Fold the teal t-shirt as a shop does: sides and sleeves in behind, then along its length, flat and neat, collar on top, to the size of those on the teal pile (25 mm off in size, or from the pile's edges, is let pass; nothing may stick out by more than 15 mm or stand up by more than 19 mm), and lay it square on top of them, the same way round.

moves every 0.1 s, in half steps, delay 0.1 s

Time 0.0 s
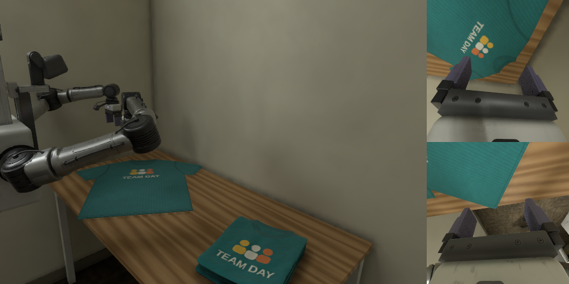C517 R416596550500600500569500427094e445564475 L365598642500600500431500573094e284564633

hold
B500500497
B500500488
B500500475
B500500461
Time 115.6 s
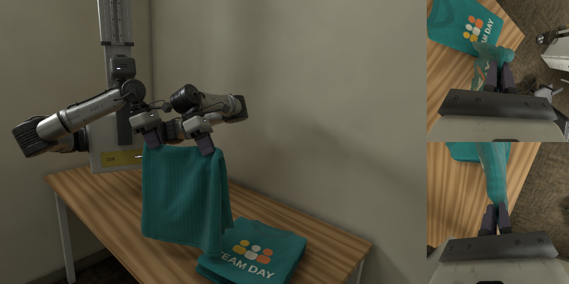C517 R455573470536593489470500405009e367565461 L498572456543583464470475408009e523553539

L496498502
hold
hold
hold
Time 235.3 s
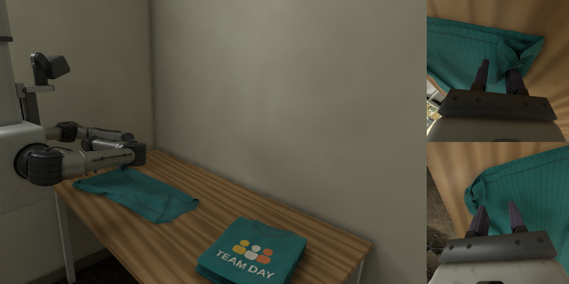C517 R340656605477595521566500575039e417607549 L370668649485595473570530566034e304607628

L498494500502500500500
L498486502
L496472504506502498500
L494460506508502498500e480468509
L491454510512502497500
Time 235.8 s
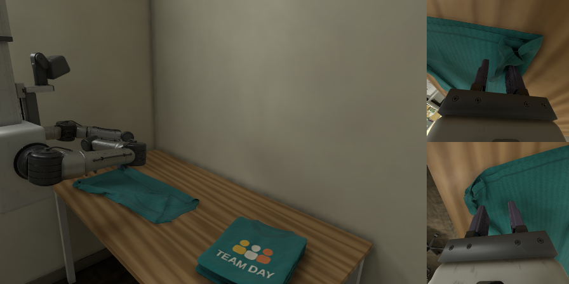C517 R340656605477595521566500575039e417607549 L369663649485596477570526566034e301603630

L489456513512500497500
L487458517512500495500
L487460517512502495500
L489470515510502497500
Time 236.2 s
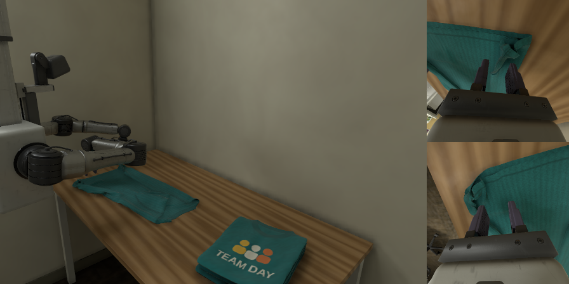C517 R340656605477595521566500575039e417607548 L366654653488598487572518568034e295598632

L491482510506500498500
L496492504
hold
hold
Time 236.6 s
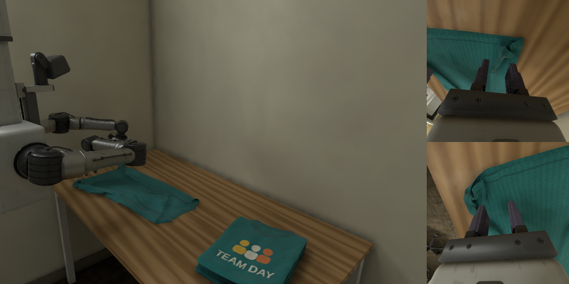C517 R340656605477595521566500575039e417607548 L365651654489599489572515568034e293596633

L504502500502500500496
L506506502
L510512503502498498500
L514518503504496496500
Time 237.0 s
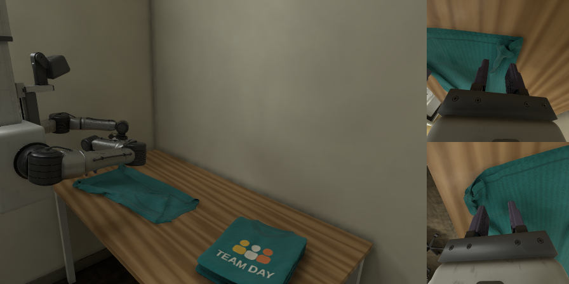C517 R340656605477595521566500575039e417607549 L366652654490599490571514569034e294597632

L520524505506494494500
L526528507506492494500
L528530507506492492500
L526530505506492492496
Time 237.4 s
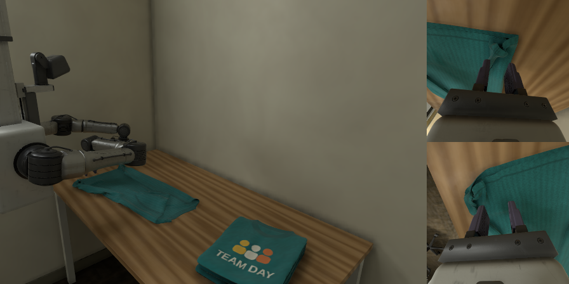C517 R340656605477595521566500575039e417607549 L371658655494600494568508573030e298600631

L520532505506492494500e512510495
L516534505504494496496
L512536503
L508538500502498498496
